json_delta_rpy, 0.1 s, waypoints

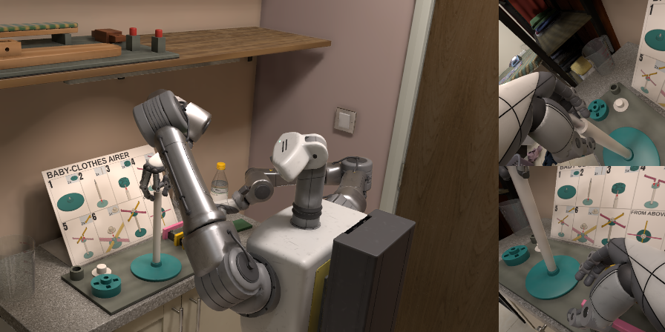R 488 -174 95, -10 64 -76, 99 15 0, 44, tips 14 21 134, 26 81 135, 6 81 135, -11 43 71. L 557 -49 258, 0 0 -100, -21 -98 0, 30, tips 15 -28 134, 26 -74 136, 7 -73 135, -11 -43 71. Base. Camera -482 1005 922, 53 -77 -36, -80 -59 8

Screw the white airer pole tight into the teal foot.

{"right": {"position": {"x": 0.1, "y": -0.4, "z": -0.2}, "rotation": {"roll": 0.3, "pitch": -0.1, "yaw": -0.7}, "thumb": {"thumb_x": -0.2, "thumb_y": -0.1, "thumb_z": 0.0}, "index": {"index_x": 0.0, "index_y": -0.1, "index_z": 0.0}, "middle": {"middle_x": 0.0, "middle_y": 0.5, "middle_z": 0.3}, "ring": {"ring_x": 0.0, "ring_y": 0.0, "ring_z": 0.2}}, "left": {"position": {"x": 1.0, "y": -0.5, "z": -0.2}, "rotation": {"roll": 0.0, "pitch": 0.1, "yaw": -0.9}, "grip": 0.25, "thumb": {"thumb_x": 0.5, "thumb_y": -2.5, "thumb_z": 1.0}, "index": {"index_x": 0.0, "index_y": 4.5, "index_z": 0.0}, "middle": {"middle_x": 0.0, "middle_y": 2.5, "middle_z": 1.0}, "ring": {"ring_x": 0.0, "ring_y": -0.1, "ring_z": -0.4}}, "base": {"forward": 0.0, "left": -0.1, "turn_left": 0.0}}
